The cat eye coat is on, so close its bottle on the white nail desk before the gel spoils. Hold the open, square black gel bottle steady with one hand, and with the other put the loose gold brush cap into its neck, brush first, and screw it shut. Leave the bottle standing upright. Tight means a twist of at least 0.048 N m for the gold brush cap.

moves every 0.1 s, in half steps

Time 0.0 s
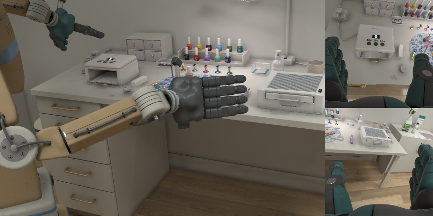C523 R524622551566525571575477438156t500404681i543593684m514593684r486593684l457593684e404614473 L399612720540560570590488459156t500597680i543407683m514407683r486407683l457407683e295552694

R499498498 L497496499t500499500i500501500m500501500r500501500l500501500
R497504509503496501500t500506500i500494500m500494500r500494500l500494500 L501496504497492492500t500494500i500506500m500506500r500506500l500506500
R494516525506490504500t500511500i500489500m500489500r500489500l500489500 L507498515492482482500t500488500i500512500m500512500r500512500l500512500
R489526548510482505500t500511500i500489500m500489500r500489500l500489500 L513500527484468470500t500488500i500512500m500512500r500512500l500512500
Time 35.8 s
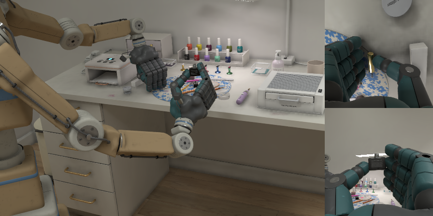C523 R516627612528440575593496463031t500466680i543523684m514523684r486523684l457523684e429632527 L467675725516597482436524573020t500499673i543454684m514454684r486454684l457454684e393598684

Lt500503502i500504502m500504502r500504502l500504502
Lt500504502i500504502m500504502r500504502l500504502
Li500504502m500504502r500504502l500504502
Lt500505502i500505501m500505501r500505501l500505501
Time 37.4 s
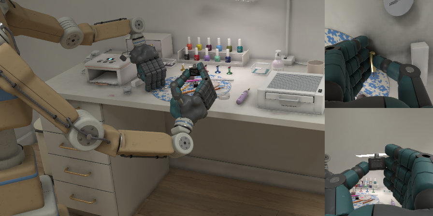C523 R516627612528440575593496463031t500466680i543523684m514523684r486523684l457523684e430632527 L467674725517597481436526573007t500500673i543467687m514467687r486467687l457467687e393598684

Lt500496498r500502500
Lt500498500
Lt500501502i500504499l500504499
Lt500503504
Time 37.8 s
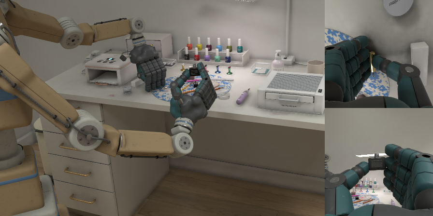C523 R516627612528440575593496463031t500466680i543523684m514523684r486523684l457523684e430632527 L467674725517597481436526573005t500498672i543467687m514467687r486467687l457467687e393598684

L492500496t500505504
L492498496t500505504
L492492496t500505503
L492484496t500503501
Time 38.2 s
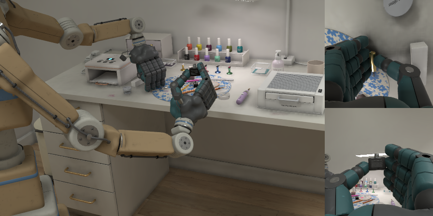C523 R516627612528440575593496463031t500466680i543523684m514523684r486523684l457523684e430632527 L467674725516597481436525573008t500502676i543468687m514468687r486468687l457468687e392598684

L494474496t500501498i500504499m500502500r500504499l500504499
L496462495t500497496m500504499
L496454495t500497497i500503500r500503500l500503500
L497450497i500502500m500502500r500502500l500502500
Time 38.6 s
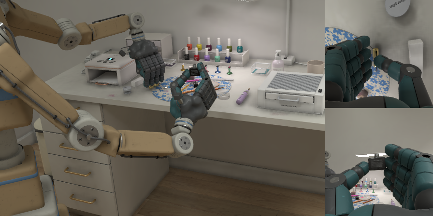C523 R516627612528440575593496463031t500466680i543523684m514523684r486523684l457523684e429632527 L467667725516597482436524573005t500502674i543472686m514472686r486472686l457472686e390599685

L495458497
L496468495
L496482495t500499500
L497490497
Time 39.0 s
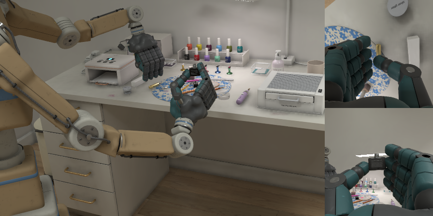C523 R516627612528440575593496463031t500466680i543523684m514523684r486523684l457523684e429632527 L467661725516597482436524573003t500501673i543473687m514473687r486473687l457473687e389598687

L497494497
hold
Li500496499m500496499r500496499l500496499
hold
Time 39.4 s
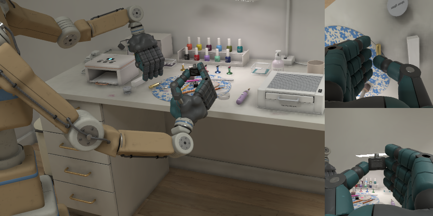C523 R516627612528440575593496463031t500466680i543523684m514523684r486523684l457523684e429632527 L467661725516597482436524573003t500501673i543472686m514472686r486472686l457472686e389598687

Li500496499m500496499r500496499l500496499
Li500496499m500496499r500496499l500496499
Li500496499m500496499r500496499l500496499
Li500496499m500496499r500496499l500496499
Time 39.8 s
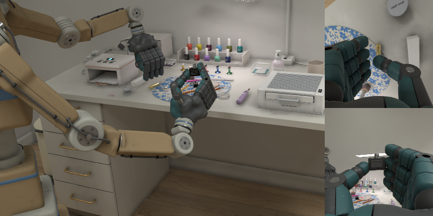C523 R516627612528440575593496463031t500466680i543523684m514523684r486523684l457523684e429632527 L467661725516597482436524573008t500501673i543467685m514467685r486467685l457467685e389598687

Li500496499m500496499r500496499l500496499
Li500495499m500495499r500495499l500495499
Li500495499m500495499r500495499l500495499
Li500494499m500494499r500494499l500494499
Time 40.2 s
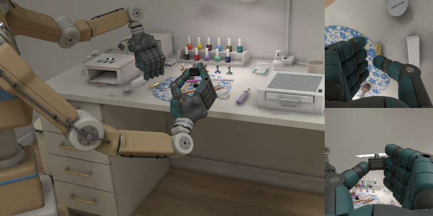C523 R516627612528440575593496463031t500466680i543523684m514523684r486523684l457523684e429632527 L467661725516597482436524573013t500501673i543462684m514462684r486462684l457462684e389598687

Li500493500m500493500r500493500l500493500
Li500493500m500493500r500493500l500493500
hold
hold
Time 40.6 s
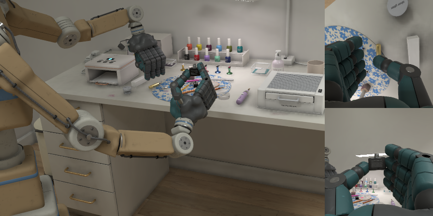C523 R516627612528440575593496463031t500466680i543523684m514523684r486523684l457523684e429632527 L467661725516597482436524573019t500501673i543456684m514456684r486456684l457456684e389598687

Rt500515496m500489496 L495506497499500498500
L496518499497500497500
L494534500495500497500
L492542501496500495500
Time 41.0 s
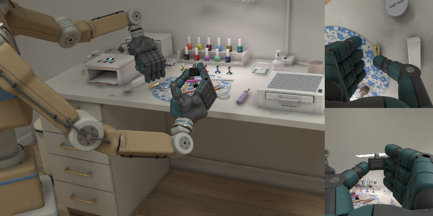C523 R516627612528440575593496462031t500466680i543523683m514523683r486523683l457523683e429632527 L466665726517596480436526573021t500501673i543454684m514454684r486454684l457454684e390597686

L491538499496500495500
L492526496
L498512494
L497506492
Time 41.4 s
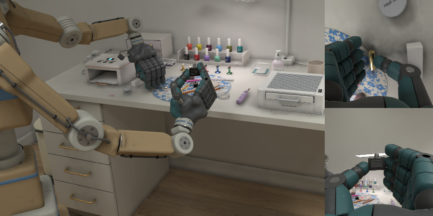C523 R516627612528440575593496462031t500466680i543523683m514523683r486523683l457523683e429632527 L466673726519595477437530572021t500501673i543454684m514454684r486454684l457454684e392597685

hold
hold
L494494496
hold
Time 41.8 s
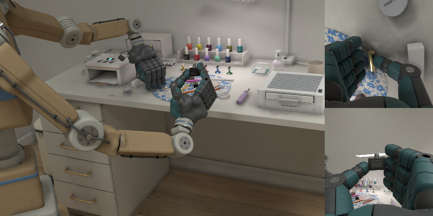C523 R516627612528440575593496463031t500466680i543523683m514523683r486523683l457523683e429632527 L466674726519596478437529572021t500501673i543454684m514454684r486454684l457454684e392597685

Li500506500m500506500r500506500l500506500
Li500503501m500503501r500503501l500503501
Li500503501m500503501r500503501l500503501
Li500503501m500503501r500503501l500503501
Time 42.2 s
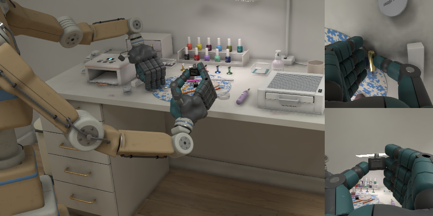C523 R516627612528440575593496463031t500466680i543523683m514523683r486523683l457523683e429632527 L466674726519596478437529572018t500501673i543457684m514457684r486457684l457457684e392597685

Li500503501m500503501r500503501l500503501
Li500503501m500503501r500503501l500503501
Li500503501m500503501r500503501l500503501
Li500503501m500503501r500503501l500503501
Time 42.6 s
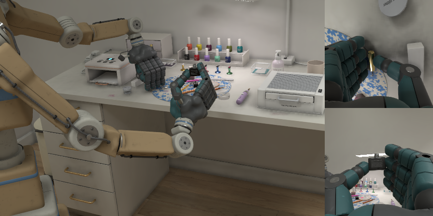C523 R516627612528440575593496463031t500466680i543523683m514523683r486523683l457523683e429632527 L466674726519596478437529572015t500501673i543460685m514460685r486460685l457460685e392597685

Li500504501m500504501r500504501l500504501
Li500505501m500505501r500505501l500505501
Li500505500m500505500r500505500l500505500
Li500506500m500506500r500506500l500506500
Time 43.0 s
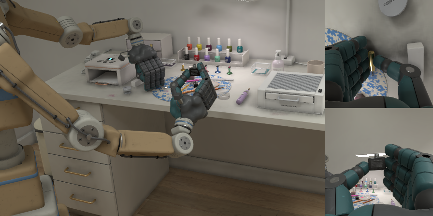C523 R516627612528440575593496463031t500466680i543523683m514523683r486523683l457523683e429632527 L466674726519596478437529572010t500501673i543465686m514465686r486465686l457465686e392597685

Li500506500m500506500r500506500l500506500
Li500506500m500506500r500506500l500506500
Lt500499500i500506499m500506499r500506499l500506499
Li500507499m500507499r500507499l500507499
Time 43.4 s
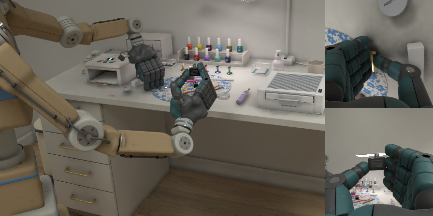C523 R516627612528440575593496463031t500466680i543523683m514523683r486523683l457523683e429632527 L466674726519596478437530572005t500501674i543470687m514470687r486470687l457470687e392597685

Lt500497499i500508498m500508498r500508498l500508498
Lt500496499i500508498m500508498r500509498l500508498
L494498494499500498500t500494498i500509498m500509498r500509498l500509498
L494500494497500497500t500492497
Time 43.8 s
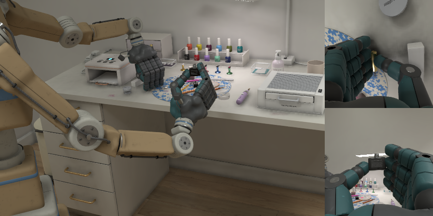C523 R516627612528440575593496463031t500466680i543523683m514523683r486523683l457523683e429632527 L466674726520595477437530572004t500502675i543473686m514473686r486473686l457473686e392597685

L494504494497500497500
L494504494497500499500
Lt500494498
hold
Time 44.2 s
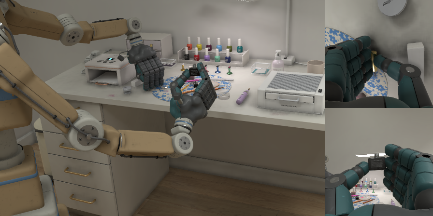C523 R516627612528440575593496462031t500466680i543523683m514523683r486523683l457523683e430632527 L466674726522594475438533571003t500502675i543473686m514473686r486473686l457473686e393595685

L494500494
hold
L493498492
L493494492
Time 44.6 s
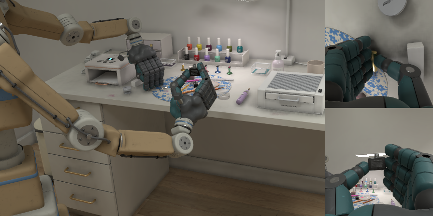C523 R516627612528440575593496463031t500466680i543523683m514523683r486523683l457523683e430632527 L466674726521594475438533571004t500502675i543473686m514473686r486473686l457473686e393595686

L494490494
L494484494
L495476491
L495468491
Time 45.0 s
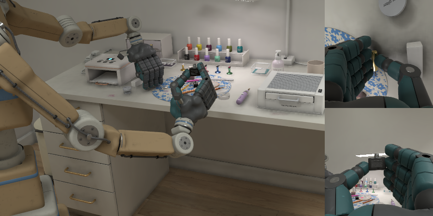C523 R516627612528440575593496463031t500466680i543523683m514523683r486523683l457523683e429632527 L466672726521595475438533571004t500504676i543474686m514474686r486474686l457474686e391597686

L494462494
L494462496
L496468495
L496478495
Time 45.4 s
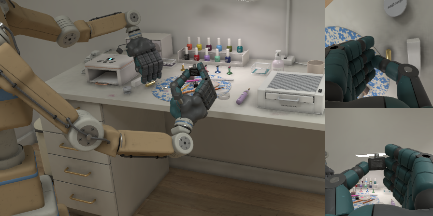C523 R516627612528440575593496463031t500466680i543523683m514523683r486523683l457523683e429632527 L466665726521595475438532571000t500497673i543480684m514480684r486480684l457480684e388597688

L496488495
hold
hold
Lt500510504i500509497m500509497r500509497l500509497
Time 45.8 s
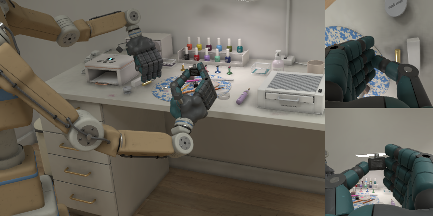C523 R516627612528440575593496463031t500466680i543523683m514523683r486523683l457523683e429632527 L466664726521595475438533571000t500497673i543480684m514480684r486480684l457480684e388597688

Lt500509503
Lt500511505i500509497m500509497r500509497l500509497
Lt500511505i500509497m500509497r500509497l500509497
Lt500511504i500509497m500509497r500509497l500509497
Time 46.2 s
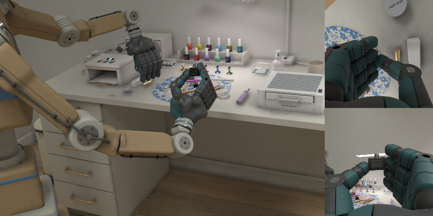C523 R516627612528440575593496463031t500466680i543523683m514523683r486523683l457523683e429632527 L466664726521595475438533571000t500505676i543488682m514488682r486488682l457488682e388597688

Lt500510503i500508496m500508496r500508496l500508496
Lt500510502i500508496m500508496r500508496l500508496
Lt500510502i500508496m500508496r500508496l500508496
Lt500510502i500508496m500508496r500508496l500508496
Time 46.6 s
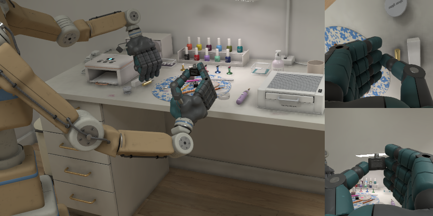C523 R516627612528440575593496463031t500466680i543523683m514523683r486523683l457523683e429632527 L466664726521595475438533571000t500515679i543496679m514496679r486496679l457496679e388597688

Lt500510502i500508496m500508496r500508496l500508496
Lt500510501i500508495m500508495r500508495l500508495
Lt500509501i500506496m500506496r500506496l500506496
L496494495t500509501i500505497m500505497r500505497l500505497
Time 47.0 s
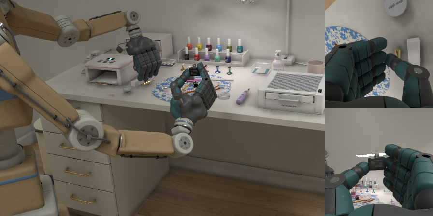C523 R516627612528440575593496463031t500466680i543523683m514523683r486523683l457523683e429632527 L466664726521595475438533571000t500526681i543506673m514506673r486506673l457506673e388597688

L498492494508498506500t500509501i500504497m500504497r500504497l500504497
L502490493518496515500t500509500i500503497m500503497r500503497l500503497
L506490492527494523500t500509500
L508488491533494529500t500509500i500502498m500502498r500502498l500502498
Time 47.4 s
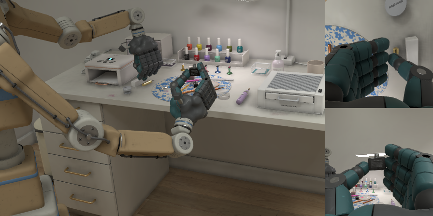C523 R516627612528440575593496462031t500466680i543523683m514523683r486523683l457523683e429632527 L466664726514598484435521573000t500534682i543509670m514509670r486509670l457509670e391598685

L508486491536494532500t500509500i500502498m500502498r500502498l500502498
L508486491537494534500t500509500i500502498m500502498r500502498l500502498
L506488492537492534500t500509500i500501498m500501498r500501498l500501498
L505488490534494533500t500509499i500501498m500501498r500501498l500501498
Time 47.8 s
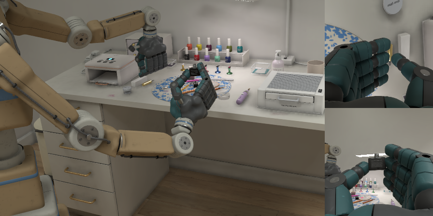C523 R516627612528440575593496462031t500466680i543523683m514523683r486523683l457523683e429632527 L468662725490599509430486570005t500542682i543511668m514511668r486511668l457511668e405595675

L503488491528496527500t500509499i500501498m500501498r500501498l500501498
L499490492521498518500t500509499i500501498m500501498r500501498l500501498
L493492492511498509500t500507499i500501498m500501498r500501498l500501498
Lt500505499i500501497m500501497r500501497l500501497
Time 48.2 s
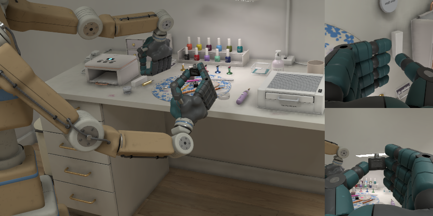C523 R516627612528440575593496462031t500466680i543523683m514523683r486523683l457523683e429632527 L470661725472592526433461563014t500552681i543513666m514513666r486513666l457513666e417585666

Li500501497m500501497r500501497l500501497
L489492493i500501497m500501497r500501497l500501497
R497494497 Li500502497m500502497r500502497l500502497
Li500502497m500502497r500502497l500502497
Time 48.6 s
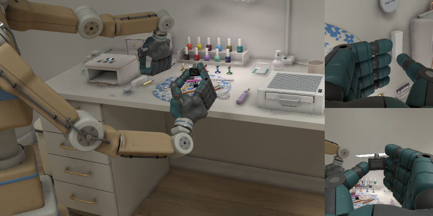C523 R516627612528440575593496462031t500466680i543523683m514523683r486523683l457523683e429632527 L470661725472592526433461563015t500555680i543514662m514514662r486514662l457514662e417585666

Li500502497m500502497r500502497l500502497
Li500502497m500502497r500502497l500502497
R497496497 Li500502497m500502497r500502497l500502497
R497502497e517496507 L489492491e502506499
R497510497e515506506 Le499524503
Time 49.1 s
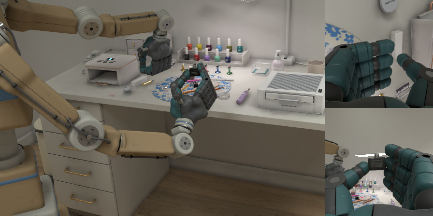C523 R516627612528440575593496463031t500466680i543523683m514523683r486523683l457523683e430632527 L470661725472592526433461563013t500555680i543517659m514517659r486517659l457517659e416587667

R497520497e513516506 Le497530503
R497524497e513522506 L490492495e501528504
R497528497e512528504 Le504528505
R497530497e522506509 Le510508499
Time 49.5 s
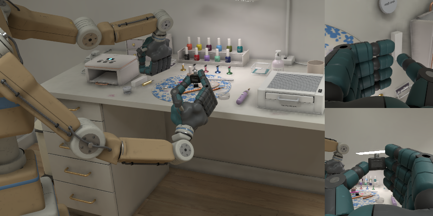C523 R516634612529441575593497462031t500466680i543523683m514523683r486523683l457523683e429638527 L469661725472592526433461563012t500555680i543517658m514517658r486517658l457517658e414596669

R495530497e522520509 Le509520501
R497534497e512538504 Le508530504
R497528497e508540504 Le511526503
R497524497e505540503 L494494496e512524504
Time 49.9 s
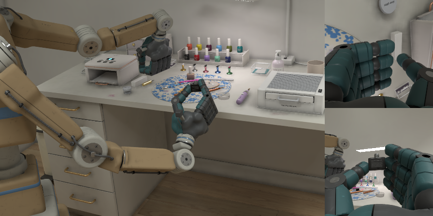C523 R516643612528440575593496463031t500466680i543523683m514523683r486523683l457523683e430647527 L469661725472592527433462563012t500555680i543517658m514517658r486517658l457517658e413605671

R497520497e504536501 L494496496e513520502
R497514497e508522504 Le515506499
R495506497e512506504 L497496497
Re515494506
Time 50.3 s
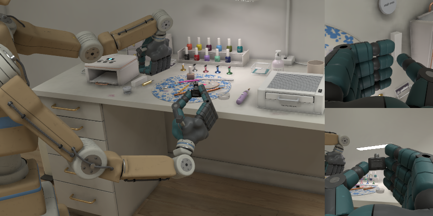C523 R516647612528440575593496463031t500466680i543523683m514523683r486523683l457523683e428654527 L469661725472592527433461563012t500555680i543517658m514517658r486517658l457517658e413610672

R497496497
hold
hold
Lt500496500i500496504m500496504r500496504l500496504
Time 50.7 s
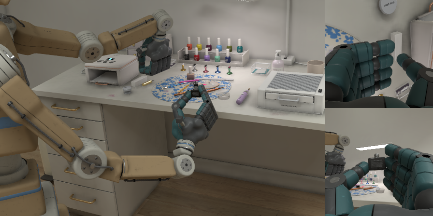C523 R516647612528440575593496462031t500466680i543523683m514523683r486523683l457523683e429654527 L469661725472592526433461563012t500555680i543517658m514517658r486517658l457517658e413610672

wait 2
Li500498503m500498503r500498503l500498503
Li500499503m500499503r500499503l500499503
Li500499502m500499502r500499502l500499502
hold
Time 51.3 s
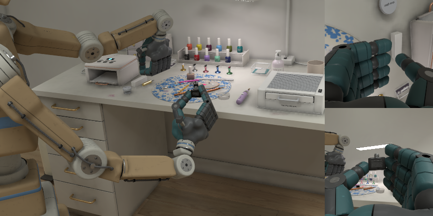C523 R516647612528440575593496462031t500466680i543523683m514523683r486523683l457523683e429654527 L469661725472592526433461563013t500552680i543513664m514513664r486513664l457513664e413610672

hold
hold
L495506497503502501500
L493518498505502503500
L491532499506500504500
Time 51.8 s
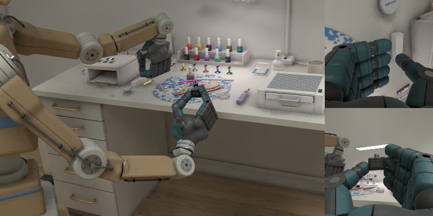C523 R516647612528440575593496462031t500466680i543523683m514523683r486523683l457523683e429654527 L469664725471591528434460563013t500552680i543513664m514513664r486513664l457513664e413611671

L494538500506500506500
L496538499
L495532497503502501500
L492520496
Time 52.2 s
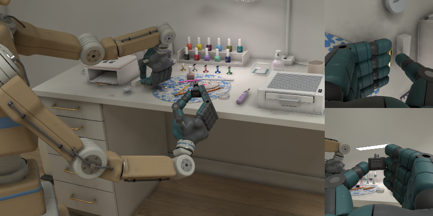C523 R516647612528440575593496462031t500466680i543523683m514523683r486523683l457523683e429654527 L469673726468590531436455562013t500552680i543513664m514513664r486513664l457513664e415612669

L494512496
L496502495
hold
L494496496
